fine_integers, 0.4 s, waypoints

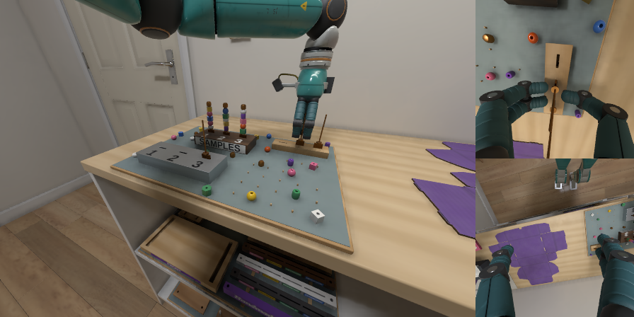R 371 -172 388, 0 0 -100, 0 100 0, 126, tips 0 -75 146, 12 74 147, -12 74 147. L 575 128 48, -6 -3 -100, 98 19 -6, 17, tips 0 18 129, 12 -17 130, -12 -17 131. Base. Head 34 29. Camera 178 51 191, 73 49 -48, 56 -83 0
37054,-17151,38762,-23,-31382,0,12610,0,-7491,14558,1152,7366,14673,-1151,7366,14673,57515,12782,4789,-19799,-24000,905,1742,0,1768,12912,1151,-1670,13045,-1152,-1698,13085,0,0,0,5929,5037

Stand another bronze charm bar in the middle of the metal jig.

37072,-17133,38757,-22,-31380,-3,12610,0,-7487,14560,1152,7360,14675,-1151,7360,14675,57506,12808,2274,-19805,-24004,892,1755,0,1762,12913,1151,-1661,13037,-1152,-1707,13077,4,0,0,5927,5030
